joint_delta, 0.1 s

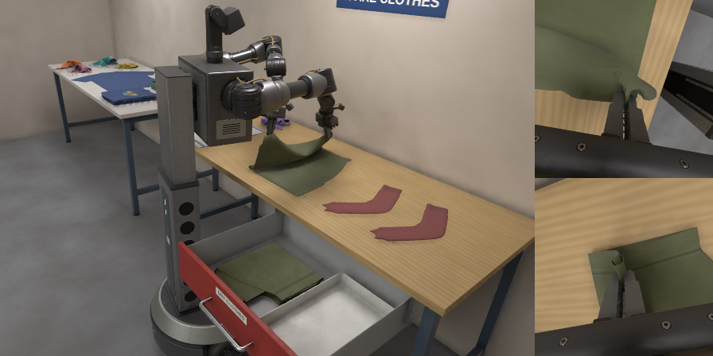R joints 95 -10 -115 55 -55 6 -30, 663 68 285, 29 18 -94, 21 -97 -13, 5. L joints 103 8 -97 129 -66 12 135, 315 27 353, -18 -11 -98, -96 -19 20, 4. Torso joints 773. Base. Camera -493 -1484 968, 42 79 -44, 89 -45 4

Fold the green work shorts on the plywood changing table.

R497512497502506500491495 L507458501470508475513496 B500500500
